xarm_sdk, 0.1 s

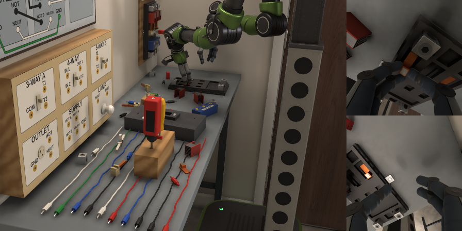R 308 -332 953, 0 0 -100, -46 -89 0, 43, tips 0 -31 145, 12 30 147, -12 29 147. L 363 -158 890, -36 5 -93, 40 -89 -20, 3, tips 0 13 145, 12 -11 146, -12 -4 146. Base. Camera -35 1703 1492, 22 -90 -38, -97 -25 4
right.set_servo_cartesian([308.2, -331.6, 952.9, -179.9, 0.1, -27.6])
right.set_gripper_position(290)
right.move_thumb(0.0, -30.6, 145.5)
right.move_index(11.5, 29.5, 146.7)
right.move_middle(-11.5, 29.5, 146.6)
left.set_servo_cartesian([363.3, -158.1, 889.7, -167.9, 17.4, 28.0])
left.set_gripper_position(23)
left.move_thumb(0.0, 13.2, 144.8)
left.move_index(11.5, -10.7, 146.5)
left.move_middle(-11.5, -3.9, 145.6)
base.move(0.0, 0.0, 0.0)

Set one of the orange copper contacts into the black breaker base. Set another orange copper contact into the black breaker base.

right.set_servo_cartesian([308.2, -331.5, 953.0, -180.0, 0.1, -27.6])
right.set_gripper_position(291)
right.move_thumb(0.0, -30.7, 145.4)
right.move_index(11.5, 29.6, 146.7)
right.move_middle(-11.5, 29.6, 146.5)
left.set_servo_cartesian([365.0, -158.0, 889.1, -167.9, 17.4, 28.0])
left.set_gripper_position(33)
left.move_thumb(0.0, 14.7, 144.8)
left.move_index(11.5, -12.3, 146.5)
left.move_middle(-11.5, -5.4, 145.6)
base.move(-0.1, -0.1, 0.0)
